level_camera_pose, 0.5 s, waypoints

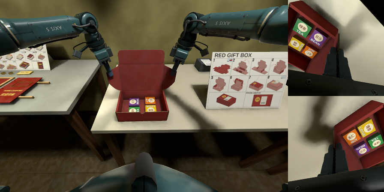R 144 266 469, -19 98 2, -34 -5 -94, 2. L -164 264 459, 19 98 4, -45 5 89, 2. Base. Head 0 42. Camera 457, 0 67 74, 100 0 0
R536567367481598502466495406002 L459566365519598504455505589002 B500500500 E500500

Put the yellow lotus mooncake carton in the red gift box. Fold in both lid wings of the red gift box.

R534566363485598508434496425000 L462566361515598509427505568000
